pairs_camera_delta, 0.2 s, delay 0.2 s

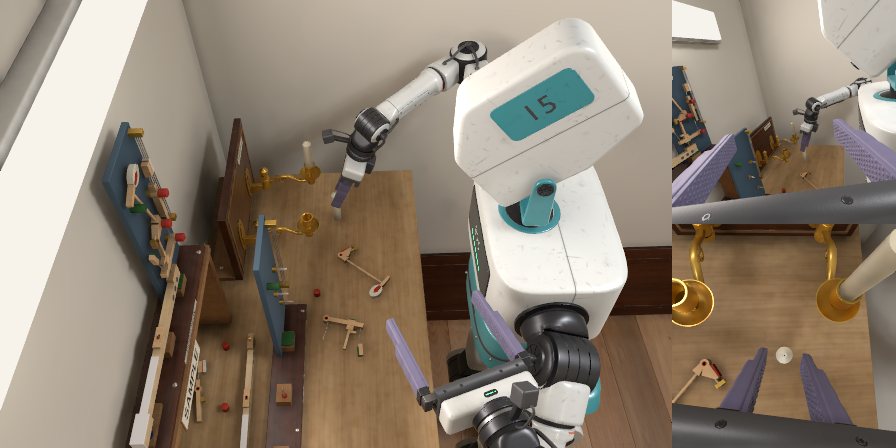R 7 -74 1601, -28 56 78, 18 -77 62, 44. L 148 134 931, -34 -66 67, 94 -27 21, 128. Base. Camera 1275, -6 -64 -77

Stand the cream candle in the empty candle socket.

R: position x=-9 y=+19 z=+24 rotation rx=+0.0 ry=-0.1 rz=+0.1 | L: position x=+0 y=+0 z=+0 rotation rx=+0.0 ry=-0.1 rz=-0.1 | base forward=+0 left=+0 turn_left=+0.0
